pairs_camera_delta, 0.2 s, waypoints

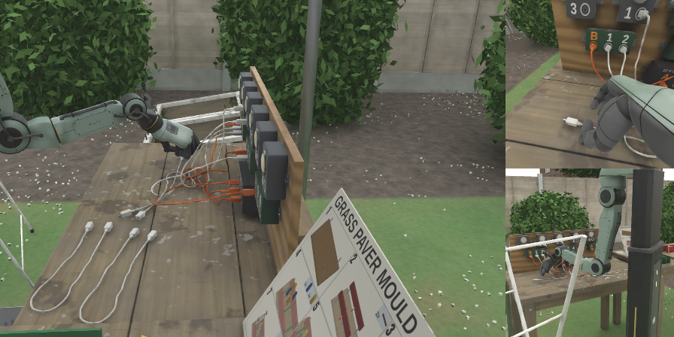R -241 -53 1605, -2 60 80, 100 8 -4, 15, tips 23 32 128, 23 80 131, 8 52 90, -13 48 80. Base. Camera 613, 3 -92 -38

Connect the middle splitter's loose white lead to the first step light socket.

position x=-1 y=+3 z=+12 rotation rx=+0.1 ry=+1.4 rz=-0.6 grip=-2 thumb thumb_x=-1 thumb_y=+2 thumb_z=+0 index index_x=+0 index_y=-2 index_z=+0 middle middle_x=+0 middle_y=+0 middle_z=-1 ring ring_x=+0 ring_y=+0 ring_z=-1 | base forward=+0 left=+0 turn_left=+0.0
